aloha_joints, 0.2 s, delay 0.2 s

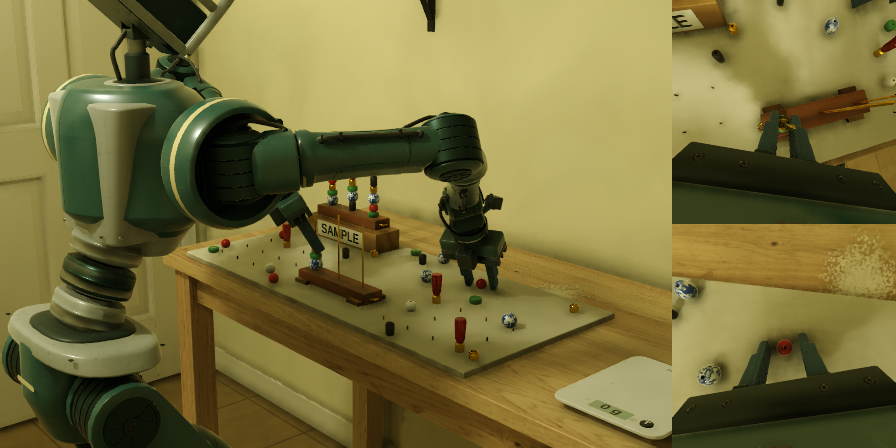R joints 94 30 -123 77 -98 34 35, 633 -168 28, 47 17 -86, 36 -93 1, 39. L joints 102 35 -119 127 -127 57 80, 422 71 86, 45 -22 -87, -44 -90 0, 15. Torso joints 324. Base. Camera -619 -1265 590, 61 75 -26, 77 -63 -1
[1.788, 0.604, -2.075, 2.212, -2.223, 1.002, 1.401, 0.14, 1.649, 0.519, -2.152, 1.338, -1.708, 0.600, 0.619, 0.35, 0.324, 0.000, 0.000, 0.000]

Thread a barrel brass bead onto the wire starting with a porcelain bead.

[1.789, 0.604, -2.074, 2.212, -2.221, 1.002, 1.400, 0.28, 1.649, 0.520, -2.152, 1.338, -1.708, 0.600, 0.619, 0.14, 0.324, 0.000, 0.000, 0.000]
